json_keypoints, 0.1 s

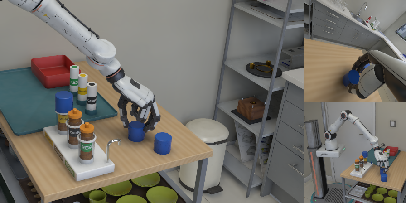R 709 -312 57, 0 0 -100, 60 -80 0, 50, tips 21 31 176, 34 102 178, 9 102 178, -14 61 79, -31 59 72. Base. Camera -385 -1318 915, 67 58 -46, 68 -73 8
{"arm": {"points": [708.8, -311.8, 177.0, 687.9, -284.5, 56.8, 729.9, -340.2, 57.1], "thumb": [21.4, 30.6, 176.4], "index": [33.9, 101.9, 177.9], "middle": [8.8, 101.6, 177.7], "ring": [-14.3, 61.4, 79.4], "little": [-31.1, 59.1, 72.1]}, "base": [0.0, 0.0, 0.000]}

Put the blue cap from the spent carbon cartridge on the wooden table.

{"arm": {"points": [708.8, -311.8, 177.0, 688.2, -284.8, 56.9, 729.5, -340.0, 57.2], "thumb": [20.3, 30.0, 176.4], "index": [33.8, 102.9, 177.9], "middle": [8.8, 103.1, 178.2], "ring": [-14.5, 61.8, 78.9], "little": [-30.2, 58.7, 72.9]}, "base": [0.1, 0.0, 0.000]}
